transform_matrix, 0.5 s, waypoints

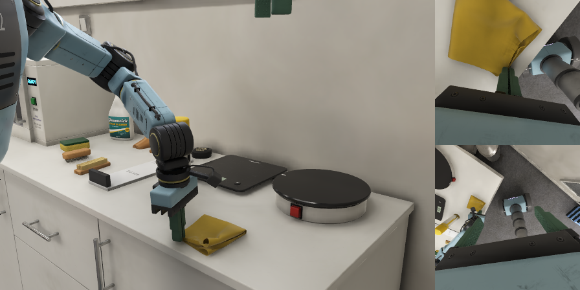R 420 37 459, 0 0 -100, 0 -100 0, 110. L 284 308 16, 3 6 -100, -47 -88 -6, 2. Camera 325 -475 432, 5 96 -27, 100 -6 -1
right matrix: 1.000 0.000 0.000 0.420 0.000 -1.000 0.001 0.037 0.000 -0.001 -1.000 0.459; gripper: 0.110
left matrix: 0.881 -0.472 0.031 0.284 -0.473 -0.879 0.055 0.308 0.001 -0.063 -0.998 0.016; gripper: 0.002

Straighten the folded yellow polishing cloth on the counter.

left matrix: 0.881 -0.473 0.031 0.284 -0.474 -0.879 0.055 0.308 0.001 -0.063 -0.998 0.016; gripper: 0.000
